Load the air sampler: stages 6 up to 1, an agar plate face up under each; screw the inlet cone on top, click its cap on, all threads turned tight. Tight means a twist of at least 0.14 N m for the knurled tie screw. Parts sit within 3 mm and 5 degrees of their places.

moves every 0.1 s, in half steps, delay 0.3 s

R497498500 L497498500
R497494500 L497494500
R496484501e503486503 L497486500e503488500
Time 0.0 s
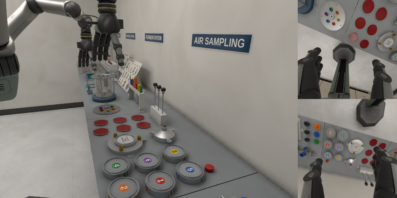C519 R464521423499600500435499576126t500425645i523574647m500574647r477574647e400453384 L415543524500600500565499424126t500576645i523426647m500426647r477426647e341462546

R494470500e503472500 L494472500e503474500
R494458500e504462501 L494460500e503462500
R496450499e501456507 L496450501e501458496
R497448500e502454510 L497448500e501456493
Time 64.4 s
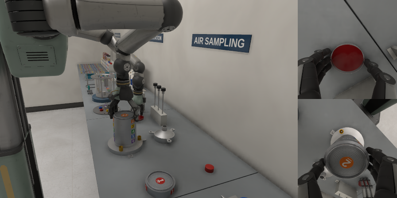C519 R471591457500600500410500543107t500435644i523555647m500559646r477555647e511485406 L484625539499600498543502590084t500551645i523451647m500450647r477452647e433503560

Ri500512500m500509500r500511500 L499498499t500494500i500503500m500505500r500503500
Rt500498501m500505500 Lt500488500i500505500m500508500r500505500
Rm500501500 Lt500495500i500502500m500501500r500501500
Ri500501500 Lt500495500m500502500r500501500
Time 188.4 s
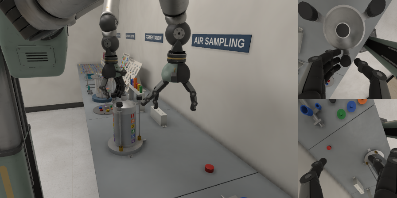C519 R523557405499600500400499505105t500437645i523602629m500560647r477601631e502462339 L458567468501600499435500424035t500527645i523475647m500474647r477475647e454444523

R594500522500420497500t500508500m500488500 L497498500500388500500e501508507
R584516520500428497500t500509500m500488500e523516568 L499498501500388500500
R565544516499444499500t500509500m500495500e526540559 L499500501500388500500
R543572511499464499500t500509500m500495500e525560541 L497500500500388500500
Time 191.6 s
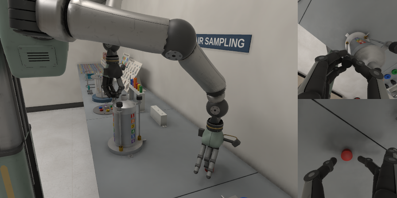C519 R561620413500600500445500417053t500463645i523598633m500534646r477599632e514502375 L460567469501600500580500440021t500519645i523491644m500480647r477492644e454448525

L489498500500614500500e499492496
L489498500499614501500e497492497
L490498502499614501500e496492496
Ri500504496 L490498504499614501500e496492496
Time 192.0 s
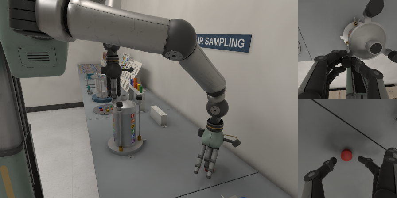C519 R561620413500600500445500417053t500463645i523598633m500534646r477599632e514502375 L460567468501600500507500400021t500518645i523490644m500480647r477491644e454446523

L492498503499614501500i500501500m500515495r500501500e496492496
L493498504500602500500t500494498m500508498e496492496
L494498506500578500500t500501500i500499500m500501500r500499500e497494497
Lm500499500
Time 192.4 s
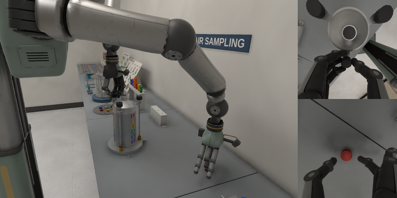C519 R561620413500600500445500417053t500463645i523598634m500534646r477599632e514502375 L459567468500600500429500430021t500518645i523490644m500479648r477491644e454443521

Ri500504497 L496498504500488500500t500501500i500498500r500498500
L497500503500442500500t500501500i500498500r500498500
L497500500500408500500t500501500i500498500m500500499r500498500
R497498500i500504496 L497500500500392500500t500505500i500494501m500496500r500494501e502510510
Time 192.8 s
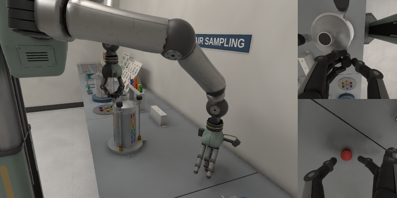C519 R561620413500600500445500417053t500463645i523597634m500534646r477599632e514502375 L459567468500600500402500478024t500519645i523490644m500478648r477490644e453442520

L497498500500390500500t500508500i500490502m500494499r500489502
Ri500504497 L497498500500388500500t500506500i500490502m500496499r500489502
Ri500503498 L497498500500386500500i500492502m500500499r500491502e501512507
Ri500504497 L497500500501388499500i500495501m500502500
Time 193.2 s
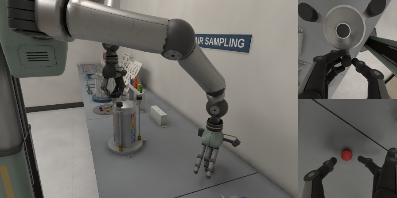C519 R561620414500600500445500417053t500463645i523600632m500534646r477599632e514502375 L459567468500600500433500426027t500521645i523487644m500476647r477488644e454444522

Ri500501499 L497498500503388500500
L497498500501388501500i500498500
L497500500500388500500m500501500r500499500e502510510
L497500503501386499500
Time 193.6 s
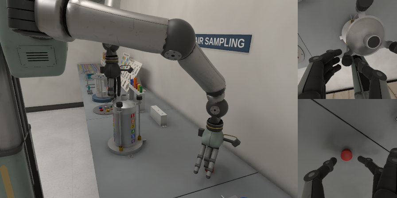C519 R561620413500600500445500417053t500463645i523602630m500534646r477599632e514502375 L459567468500600500512500401035t500527645i523477647m500473647r477477646e454446524

L497498500501386499500
L497498500500388500500e500512508
L497500500500388500500
L497500500500388500500
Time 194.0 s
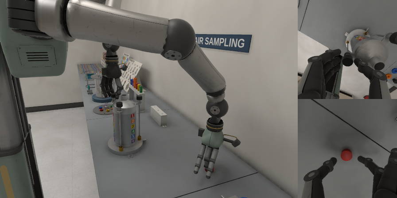C519 R561620413500600500445500417053t500463645i523602629m500534646r477599632e514502375 L459567468500600500583500444034t500527645i523475647m500475647r477475647e455448525

L497498500500388500500e500510508
L499498501500388500500
L496498501500386500500
L496500501501386501500e501510507
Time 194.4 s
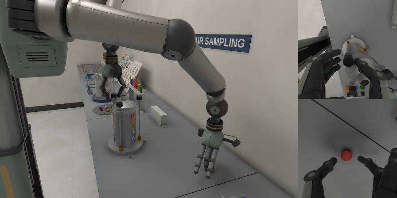C519 R561620413500600500445500417053t500463645i523602629m500534646r477599632e514502375 L459567468500600500596500526034t500527645i523475647m500475647r477475647e455451527

L497500500501386501500
L499498499501400499500t500496500i500503500m500504500r500504500
L497498500501422499500t500493500i500507500m500508500r500507500
L497500500500452500500t500490500i500510500m500510500r500510500e500502503
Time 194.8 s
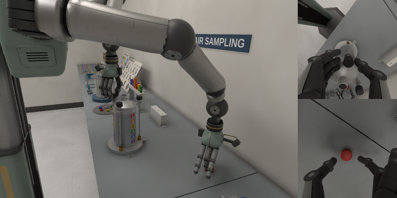C519 R561620413500600500445500417053t500463645i523602629m500534646r477599632e514502375 L459567468500600500543500590034t500527645i523475647m500475647r477475647e455453529

L497500500500480500500t500495500i500505500m500506500r500505500
L497498500t500501500i500505500m500501500r500505500
Lt500494498i500502499m500505498r500502499
Lt500484494i500506498m500509497r500506498
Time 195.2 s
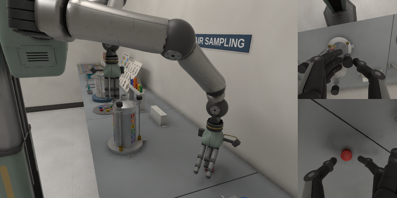C519 R561620413500600500445500417053t500463645i523602629m500534646r477599632e514502375 L459567468500600500485500599024t500522645i523481647m500481647r477481647e456455529

Lt500476490i500509496m500513495r500509496
R497498500 L497498500500504500500
R499504501 L497498497499524499500t500480491m500515495
R501514501 L499498496499548499500t500483493i500502500r500502500
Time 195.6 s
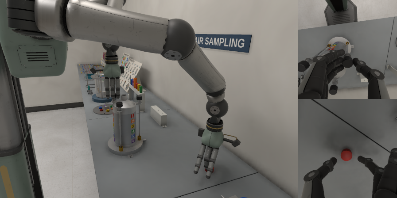C519 R561620413500600500445500417053t500463645i523602629m500534646r477599632e514502375 L459567468500600500484500599022t500521645i523485646m500481647r477486646e456454529

R501522501 L499498496500578500500t500484494i500500501r500500501
R500524500t500502500m500499500r500503497 L497498494500602500500t500485494i500499501e500490492
R499518499t500505500m500495500 L497498494500614500500t500486494m500515495r500499500
R497510497t500509500m500492500 L497498494500616500500i500498500r500499500e499490493
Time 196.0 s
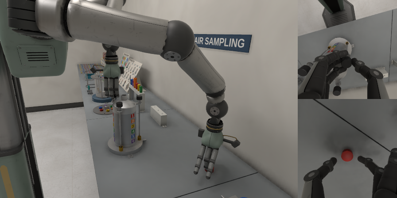C519 R562622414500600500445500417053t500463645i523602629m500534646r477599632e514503377 L459567469500600500502500600021t500518644i523493643m500480647r477493643e455454530

Rt500511500m500489500 L496498493499614501500t500487495m500513496r500498500
Rt500512500m500488500 L494498494499616501500e499488493
Rt500513499m500488500 L494498494497616500500e497486492
Rt500505499m500494499 L493498493499614499500t500486494
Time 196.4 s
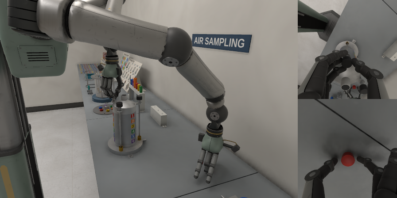C519 R562626414500600500445500417046t500467645i523602629m500531646r477599632e513507379 L459567469500600501573500569021t500519645i523492644m500480647r477492644e455452528

Rt500513495i500497503m500479492r500501499 L491498494500616500500t500485494m500513496r500501500
Rt500522490i500494505m500466482r500498502 L491498494499616501500i500501500e499492493
Rt500525488i500494505m500462479r500495504 L491498494499616501500t500484494m500514496e499490493
Rt500527488i500494505m500461479r500494504 L490498496499616501500e499492493
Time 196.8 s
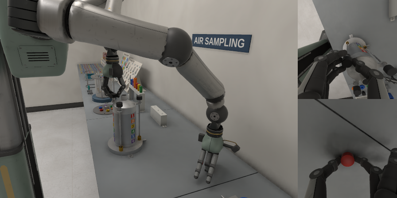C519 R562626414500600500445500417031t500475646i523602629m500524648r477599633e513507379 L459567469500600500600500490021t500519645i523491644m500480647r477491644e455450527

Ri500494505m500462480r500494504 L490498499500616500500e499492493
Rt500526489i500494505r500495504 L490500499499614499500t500487495e497492494
Ri500494504r500493504 L489500500499616501500e497492497
L490498502499616501500t500489496i500499501m500514496r500499501e497492497
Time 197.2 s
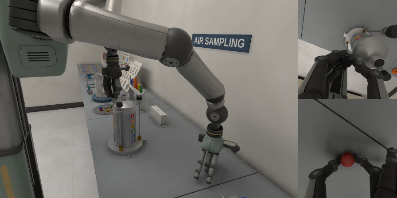C519 R562626414500600500445500417028t500476644i523597634m500522646r477594637e513507379 L460567468500600500557500418021t500518645i523491644m500480648r477492644e454447525

L492500503499614501500i500498501m500515495e497492497
Rr500496502 L492500503499614501500t500490496e497492494
Ri500503498r500495502 L493500501500614500500m500514495r500499500e497492494
L494500503500610500500t500493498m500510497
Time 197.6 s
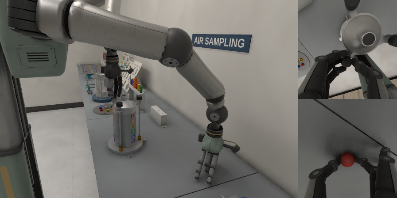C519 R562626414500600500445500417028t500476644i523587641m500522646r477586642e513507379 L459567468500600500474500403021t500518645i523491644m500479648r477491644e454445523

Rr500496502 L494498503499592501500t500498499m500504499
L496500501499560501500t500501500m500500501e499494499
L497500503500510500500m500500501
L497500500500462500500t500501500i500499500m500500499r500499500
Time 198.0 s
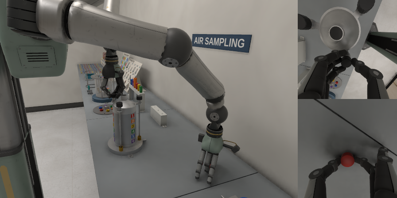C519 R562626414500600500445500417028t500476644i523585642m500522646r477580644e513507379 L459567468500600501411500455021t500518645i523490645m500479648r477490645e453443521

R497498500 L497498500500422500500t500501500i500498500m500500499r500498500
L499498501500398500500t500503500i500496500m500498499r500496500e502510513
L497500503501390499500t500507500i500490501m500495499r500490501
L497500500501388499500t500507500i500489502r500488502
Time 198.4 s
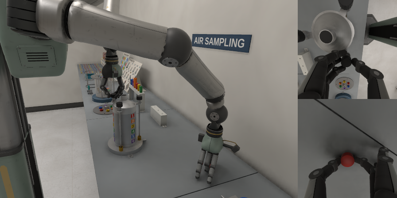C519 R562626414500600500445500417028t500476644i523585642m500522646r477579645e513507379 L459567468500600500406500466025t500519645i523490645m500477649r477490645e453443521

L496498499500388500500i500490501m500499499e500512511
L497498500500388500500t500502500i500494501r500494501
L497498500501388499500m500502500
L497498500501386499500r500498500e503510508
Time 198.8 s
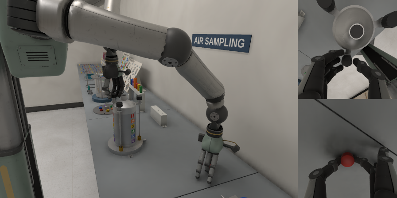C519 R562626414500600500445500417028t500476644i523586642m500522646r477578645e513507379 L459567468500600500460500408033t500524645i523482645m500473647r477482645e454445523

L497500500500386500500m500501500
L497500500500386500500i500499500e501510507
L497500500500388500500
L497498500500388500500
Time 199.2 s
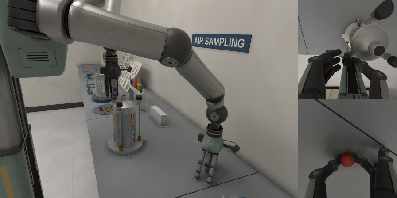C519 R562626414500600500445500417028t500476644i523586642m500522646r477578645e513507379 L459567468500600500543500410035t500527645i523476646m500474647r477476646e454447525

L497498500501388501500e501512507
L499498501501388501500
L497498500501388499500e501510507
L497500500501388499500
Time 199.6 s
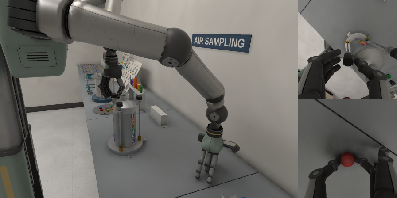C519 R562626414500600500445500417028t500476644i523586642m500522646r477578645e513507379 L459567468500600500596500473034t500527645i523475646m500475647r477475646e455450527

L497500500500388500500e501510507
L497500500500386500500t500498500i500501500m500502500r500501500
L497498500500386500500t500495500i500505500m500506500r500505500
L497498500500392500500t500491500i500508500m500509500r500508500e500510508
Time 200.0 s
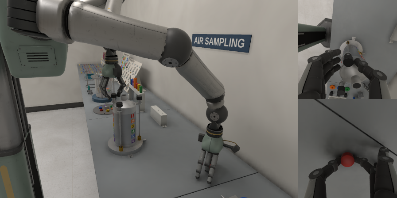C519 R562626414500600500445500417028t500476644i523586642m500522646r477578645e513507379 L459567468500600500583500555034t500527645i523475646m500475647r477475646e455452528

L497498500500410500500t500495500i500510500m500505500r500506500
L497500500500440500500t500501500i500505500m500506500r500505500
L497500500500490500500i500504500m500501499r500505500
L497498500500538500500t500489496i500502499m500505498r500504499
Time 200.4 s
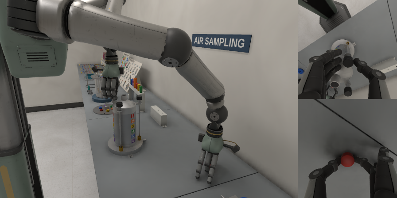C519 R562626414500600500445500417028t500476644i523586642m500522646r477578645e513507379 L459567468500600500513500599026t500523645i523479646m500479647r477479646e455454529

L497498500500576500500t500478492i500507497m500509497r500507497e499490496
L497500500500602500500t500472487i500510495m500513495r500510495
L499498499499612499500t500475488m500514495
L497498494499612499500t500477490i500505499m500516495r500505499e497490494
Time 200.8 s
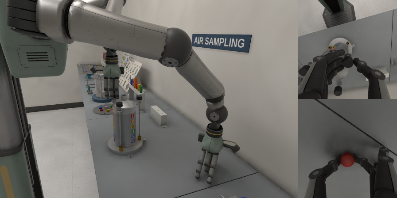C519 R562626414500600500445500417028t500476644i523586642m500522646r477578645e513507379 L459567468500600500502500600023t500523645i523485646m500482647r477485646e456455530

L496498493500614500500t500479491i500501500r500501500
L494498492500614500500t500480492r500499501e500488492
L493498493499614501500t500482492i500499500e500488492
L493498493499614501500t500483493i500498501m500515495r500498501e500490492
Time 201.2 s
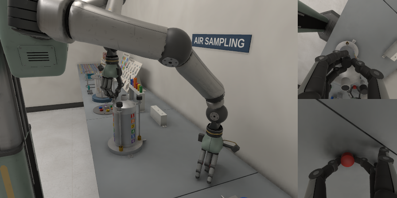C519 R562626414500600500445500417028t500476644i523586642m500522646r477578645e513507379 L459568469500600500573500568020t500518644i523494642m500480647r477494642e455453528

L490498493499614499500t500484493e499492493
L490498493499616499500t500485494i500498501m500514496r500498501e499492493
L489498494499616501500e499492493
L490498496499616501500e499492496
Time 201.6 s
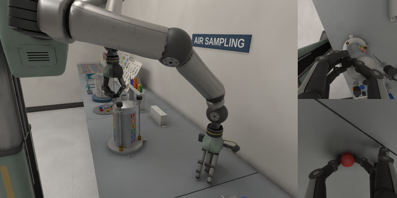C519 R562626414500600500445500417028t500476644i523586642m500522646r477578645e513507379 L460567469500600500599500490020t500518644i523494643m500480647r477493643e455450526

L489498497499614501500e499492496
L487498499499614501500e497492494
L489500500499614501500t500486495i500499501r500499500e497492494
L489500500499612501500e497492497
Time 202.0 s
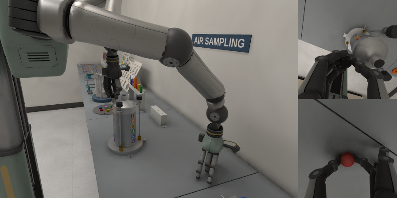C519 R562626414500600500445500417028t500476644i523586642m500522646r477578645e513507379 L460567469500600500556500417021t500518644i523492643m500480647r477492644e455447525

L490498502497614500500t500487495e496494496
L490500504497616500500t500488495e496494496
L492500503500614500500e499492496
L493498504500608500500t500492497m500511497e497492494
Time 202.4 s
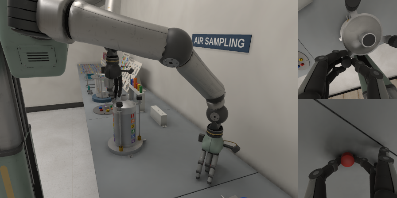C519 R562626414500600500445500417028t500476644i523586642m500522646r477578645e513507379 L460567468500600500475500403021t500518644i523491644m500479647r477491644e454445522

L493500504499590501500t500497499m500504499e496494499
L496500504499564501500t500501500m500499500
L496498504500536500500i500499500r500499500
L497500503500512500500t500501500i500498500r500498500
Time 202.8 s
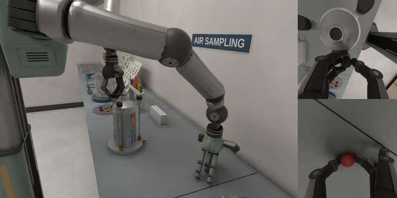C519 R562626414500600500445500417028t500476644i523586642m500522646r477578645e513507379 L459567468500600500411501455021t500518645i523491644m500479647r477491644e454443520

L497500500t500501500m500499500
Lt500503500i500496500m500497500r500496500
Lt500507500i500490501m500494499r500490501
Lt500507500i500488502m500496499r500489502
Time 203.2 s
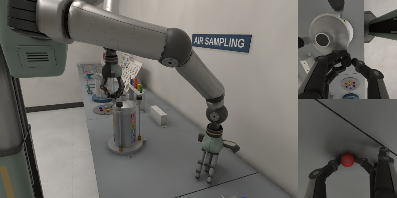C519 R562626414500600500445500417028t500476644i523586642m500522646r477578645e513507379 L459567468500600500401500484025t500519645i523490644m500477648r477490644e453442520

Lt500505500i500490502m500499499r500490502
L497498500i500494501m500502500
Rm500461479r500499500 Li500496501r500496501
hold
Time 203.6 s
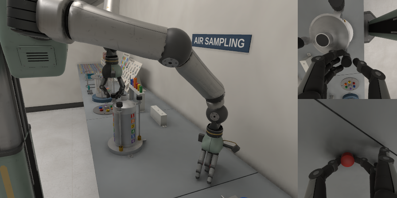C519 R562626414500600500445500417028t500476644i523586642m500522646r477578645e513507379 L459567468500600500401500484034t500524645i523482645m500473647r477482645e453442520

hold
R497482500 L497500500500476500500
R497466500 L497500500500448500500
R497440500 L497498500500420500500
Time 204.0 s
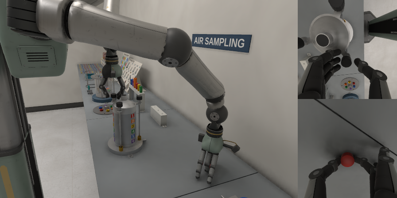C519 R562626414500600500445500417028t500476644i523586642m500522646r477577645e513507379 L459567468500600500401500484034t500527645i523475647m500475647r477476646e453442520

R496418499 L497498500501400499500e503508508
R494400500 L497498500501390499500
R489402497 L496500499500388500500e503510508
R477412495500504500500 L497500500500388500500
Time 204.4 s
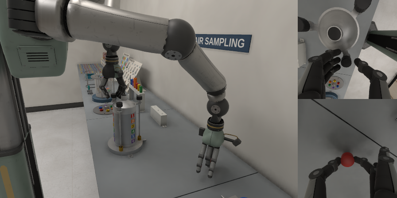C519 R562617414500600500445500417028t500476644i523587642m500522646r477577645e514502376 L459567468500600500419500441034t500527645i523475647m500475647r477475646e454444522

R465428493500510500500 L499498501500388500500
R453438491499514501500 L497498500500388500500e502512510
R446444489499514501500 L496500501501386501500
R443446489501514501500 L496500501503388500500
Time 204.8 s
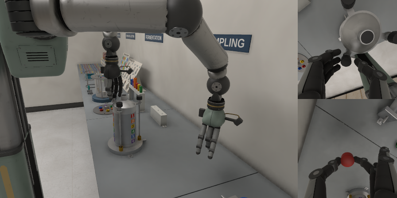C519 R559597413501600501443501418028t500476644i523587642m500522646r477577645e515488366 L459567468500600500490500400034t500527645i523475647m500475647r477475646e454446523

R442446488501516501500 L497498500501388499500e501510507
R443446489500516500500 L497498500500388500500
R443448489499514501500 L497498500500386500500e500510508
R442448491499514501500 L499500501500388500500
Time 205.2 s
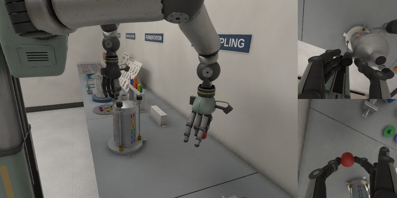C519 R548584410500600501434501425028t500476644i523587642m500522646r477577645e512481355 L459567468500600500569500428034t500527645i523475647m500475647r477475646e455448525

R443446489500514500500e484472473 L497500503501388499500
R443446489500516500500e481458473 L497500503501386499500
R443446489500516503500e481458479 L497498500500388500500
R443446489500514503500e479452479 L497498500500388500500
